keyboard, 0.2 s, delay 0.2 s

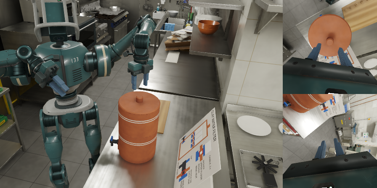R -290 467 788, 73 58 -35, 52 -82 -25, 27. L 15 502 931, 0 100 1, 77 -1 64, 56. Base. Camera 919, 2 51 86, 100 -4 0

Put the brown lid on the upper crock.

esc
